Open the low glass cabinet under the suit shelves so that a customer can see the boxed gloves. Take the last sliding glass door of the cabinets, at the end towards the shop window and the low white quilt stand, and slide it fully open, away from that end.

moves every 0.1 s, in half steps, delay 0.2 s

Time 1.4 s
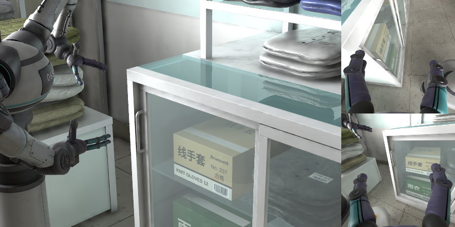C520 R450629578534507594594502466083t500450596i508549597m492549597e412588504 L439620681573549452435527429083t500550596i508451597m492451597e426548689

hold
R500504500 L500506500
R500518500e500518500 L500518500e500518500
R500536500e500536500 L500534500e500536500
R500548500e504546501 L500546500e499546504
R500548500e506544502 L500548500e500546507
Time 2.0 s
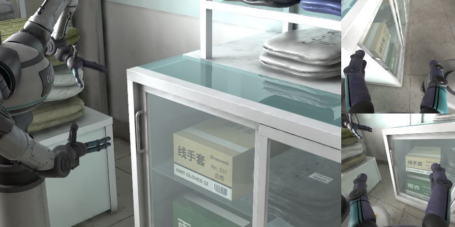C520 R450632578534507594594502466083t500450596i508549597m492549597e413589504 L439624681573549452435527429083t500550596i508451597m492451597e426550689

R500544500e504540501 L500544500e501544503
R500540500e500540500 L500540500e500542500
R500532500e494538498 L500532500e500534493
R499516502e489526498 L500516500e499520487
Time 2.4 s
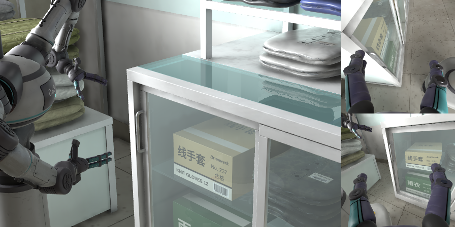C520 R450642578534507594594502466083t500450596i508549597m492549597e413599505 L439634681573549452435527429083t500550596i508451597m492451597e426560690

hold
hold
hold
hold
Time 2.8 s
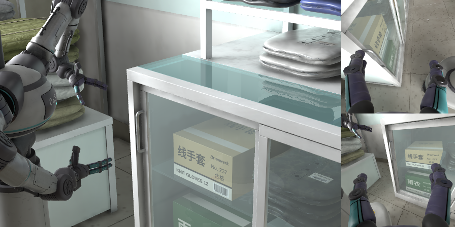C520 R450645578534507594594502466083t500450596i508549597m492549597e412604504 L439636681573549452435527429083t500550596i508451597m492451597e426564688

L509516501498496503500
L519534500496494507500
L530552498491490511500
L536564492491484513500
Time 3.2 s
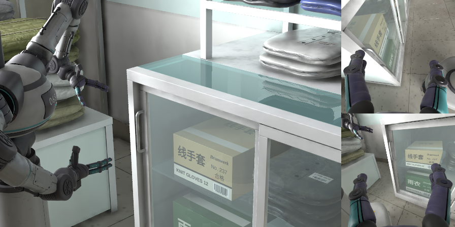C520 R450645578534507594594502466083t500450596i508549597m492549597e412604504 L440639681573550453436525427083t500550596i508451597m492451597e426565689

L538572482492478516500
L536574474491474518500
L533568471492472519500
L529560471492472519500
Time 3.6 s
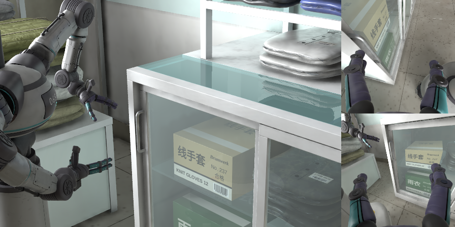C520 R450645578534507594594502466083t500450596i508549597m492549597e412604504 L449655678573555460446512417083t500550596i508451597m492451597e429577698

L525548473495474516500
L521538478497478512500
L517528485498484511500
L511518490497488508500
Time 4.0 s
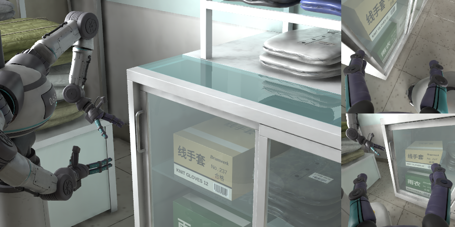C520 R450645578534507594594502466083t500450596i508549597m492549597e412604504 L454665673573561470460503408083t500550596i508451597m492451597e431585701

L506508494
hold
hold
hold
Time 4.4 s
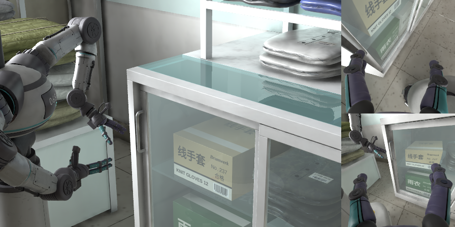C520 R450645578534507594594502466083t500450596i508549597m492549597e412604504 L457669671572564475467500406083t500550596i508451597m492451597e432590702

L512506510500498500500
L526512519
L528514519
L526510515
L521506511
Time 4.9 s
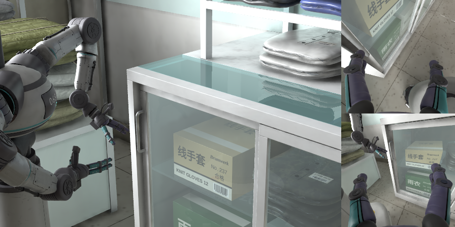C520 R450645578534507594594502466083t500450596i508549597m492549597e412604504 L459670673572564475468500405083t500550596i508451597m492451597e432590702

L519504508
L516502501
L516500494
L526498486499500497500
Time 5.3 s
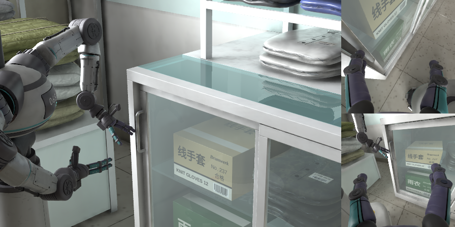C520 R450645578534507594594502466083t500450596i508549597m492549597e412604504 L464672675572564475468500405083t500550596i508451597m492451597e433591701

L536498481499500494500i500503501
L547494468498498492500i500502501
L554492457496498488500
L558488445495496485500i500501501
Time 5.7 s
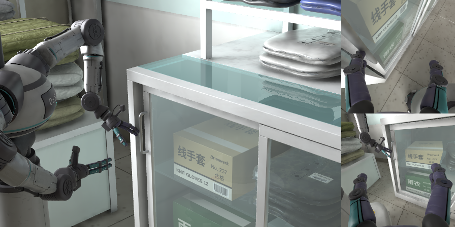C520 R449645578534507594594502466083t500450596i508549597m492549597e412604504 L470672673574563476469500405083t500550596i508452597m492451597e437592699

L558484437497496483500
L561480432497496483500i500507503
L562480431495496485500i500509504m500503501
L561482432497496486500i500510504
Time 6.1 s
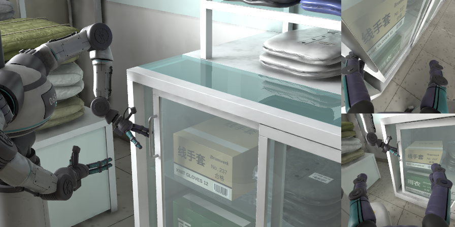C520 R450645578534507594594502466083t500450596i508549597m492549597e412604504 L481669663580555477473500404083t500550596i508445594m492448596e443594694

L557484435499498487500i500511504m500504502
L546490444498498492500i500511504m500504502
L536494456499498494500i500511504m500505502
L522496474i500511504
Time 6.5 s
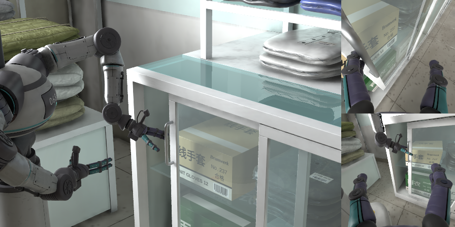C520 R450645578534507594594502466083t500450596i508549597m492549597e412604504 L494666649586546478476500403083t500550596i508447595m492449596e451596683

L510496488499500497500i500511504m500503501
L495486508501500496500i500511504
L486476525501500496500
L491466535m500499500
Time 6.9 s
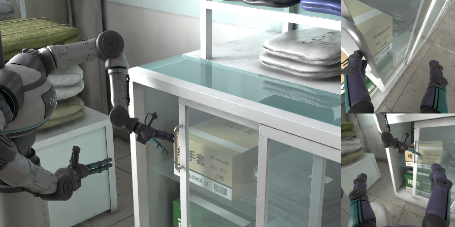C520 R450645578534507594594502466083t500450596i508549597m492549597e412604504 L500665643588544479477499403083t500550596i508450596m492452597e454597678

L505462537499498497500i500498499
L516456530i500493498m500498499
L522456517
L523466498500502500500i500495498
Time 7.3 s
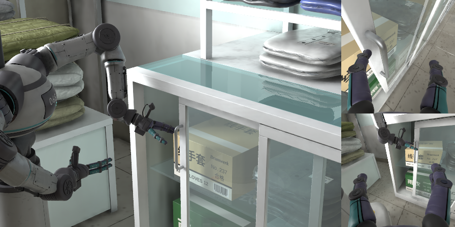C520 R450645578534507594594502466083t500450596i508549597m492549597e412604504 L498658650589541479478500403083t500550596i508459599m492452597e450592683

L524476482499502497500
L531476468498504496500
L538470456498506496500
L549466443498508496500i500507504
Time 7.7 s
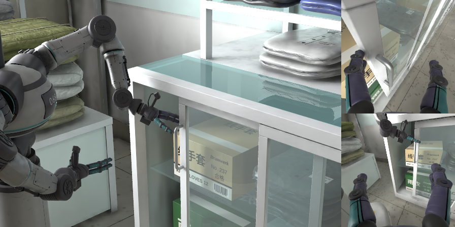C520 R450645578534507594594502466083t500450596i508549597m492549597e412604504 L503651650589540479477500403083t500550596i508448596m492451597e448587684

L555464438497508493500i500508504m500502501
L557466435495510492500i500510505
L555468433495512492500i500511505m500503502
L555472433497512493500i500512505
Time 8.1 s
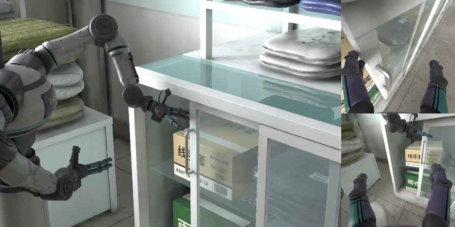C520 R450645578534507594594502466083t500450596i508549597m492549597e412604504 L513645640589537475473498404083t500550596i508444594m492449596e451585676

L556476436497510493500i500513504
L554480435495512492500i500513504
L553482437495512492500i500512504m500501500
L553484437495512492500m500500499
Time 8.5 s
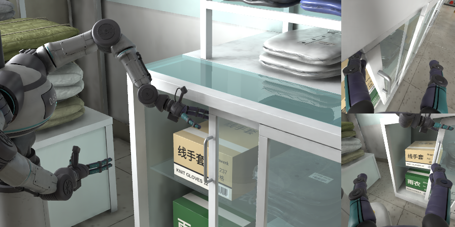C520 R450645578534507594594502466083t500450596i508549597m492549597e412604504 L526638625589531466465496406083t500550596i508449596m492451597e456589664

L553488437495512492500m500499499
L549492443495512492500
L541494452494510494500
L530496465496506495500
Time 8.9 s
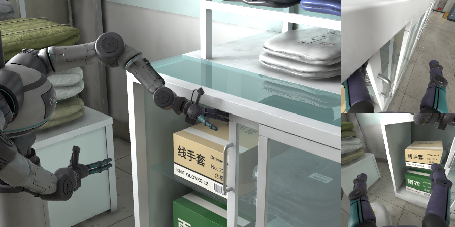C520 R450645578534507594594502466083t500450596i508549597m492549597e412604504 L538635611587525457457495410083t500550596i508451597m492452597e459600654

L522496474498504496500
L514496483499504497500i500507502
L507498493
R501500498 L505500496
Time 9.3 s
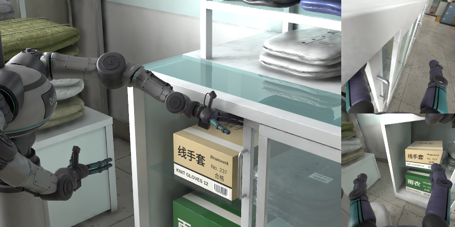C520 R450645578534507594594502466083t500450596i508549597m492549597e412604504 L544635604586522453453494412083t500550596i508451596m492451597e458611647

hold
L499498497i500511505
Li500512505m500501501
hold
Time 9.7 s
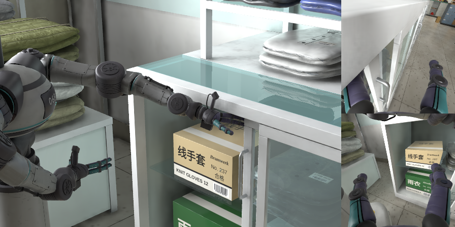C520 R449645578534507594594501466083t500450596i508549597m492549597e412604504 L545635605586521454455494411083t500550596i508449595m492450596e458614645

L494494491i500514505m500502501
L485492490498508499500
L475496498500506500500i500515506
L458498502i500517506m500504502
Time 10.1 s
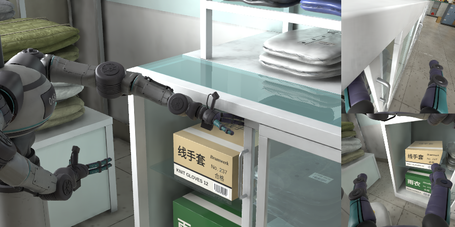C520 R449645578534507594594502466083t500450596i508549597m492549597e412604504 L544635604587521454455494411083t500550596i508447595m492448596e458612646

L436500503i500515505m500502501e499416535
R500500500 L418502501i500501500m500501500
L407502496i500491497m500499499
L407500492i500489496
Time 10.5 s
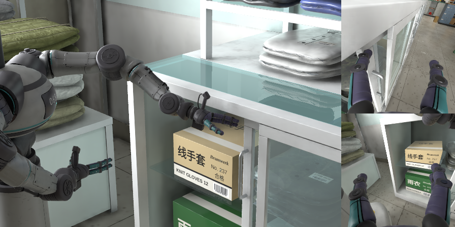C520 R450645578534507594594502466083t500450596i508549597m492549597e412604504 L534634603585521452452494412082t500550596i508462601m492452597e458596653

L418500490
L442500491
L471500493
L492500497
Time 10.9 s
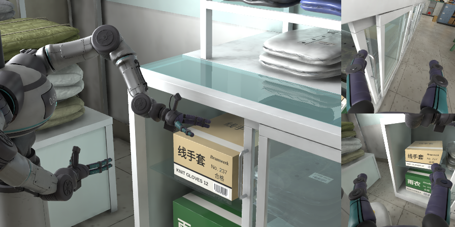C520 R450646578534507594594502466083t500450596i508549597m492549597e412604504 L517635602586521452453494412083t500550596i508453597m492451597e456588655

hold
hold
hold
hold
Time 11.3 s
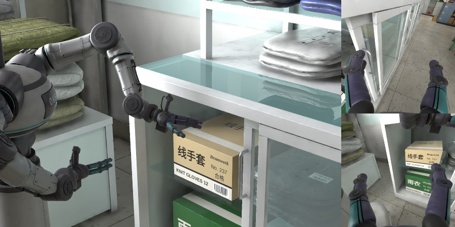C520 R450646578534507594594502466083t500450596i508549597m492549597e412604504 L514635601585521452452494412083t500550596i508451597m492451596e456586654

hold
hold
hold
hold
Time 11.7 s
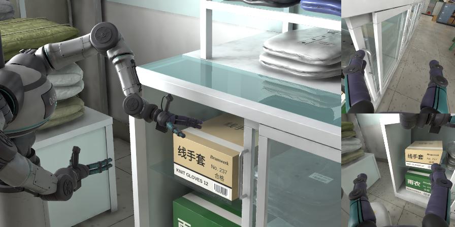C520 R450646578534507594594502466083t500450596i508549597m492549597e412604504 L514635601585521452452494412083t500550596i508451597m492451596e456586654

hold
hold
hold
hold
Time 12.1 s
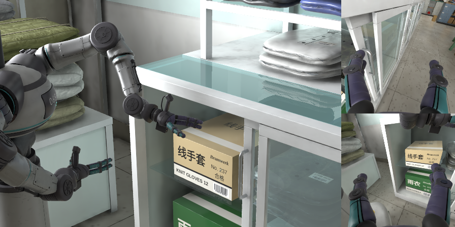C520 R450646578534507594594502466083t500450596i508549597m492549597e412604504 L514635601585521452452494412083t500550596i508451597m492451596e456586654

done
